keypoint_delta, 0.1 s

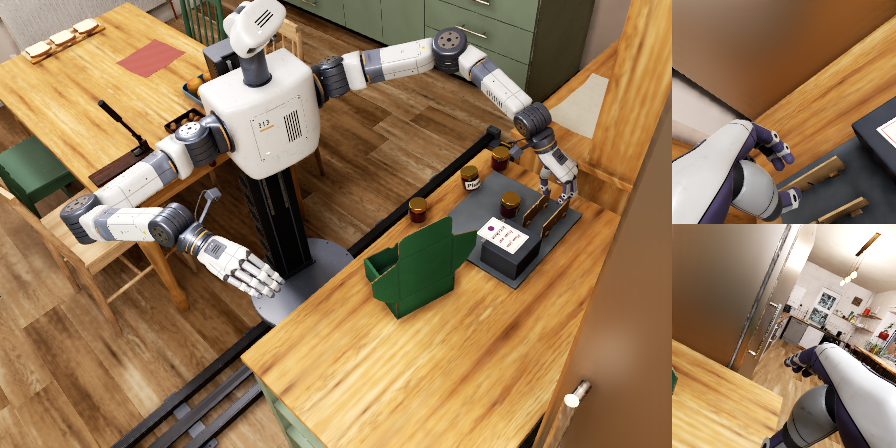R -261 935 697, 54 83 -14, 63 -51 -59, 96, tips 15 -12 123, 21 106 124, 4 106 125, -13 107 122, -28 104 102. L 456 1151 1070, 0 100 0, -72 0 69, 26, tips 15 -26 125, 24 -68 126, 7 -67 125, -10 -41 66, -22 -39 60. Base. Camera 1288, -9 74 66, 99 12 0

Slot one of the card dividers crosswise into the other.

R497501498501499501500499501t500500500i500500500r500500500l500500500 L497498499498501503505500496t500500500i500500500m500499500r500500500l500500500 B497524490
